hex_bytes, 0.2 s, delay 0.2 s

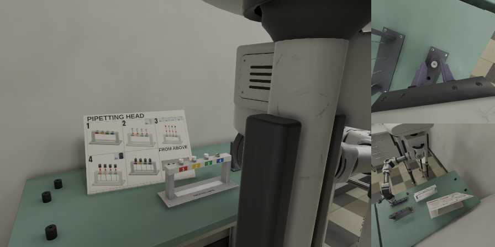R 426 393 906, 14 95 29, 89 1 -45, 33. Base. Camera 449, 0 24 97, 100 -1 0

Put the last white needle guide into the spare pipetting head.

7FF803805800800800EDF800800800
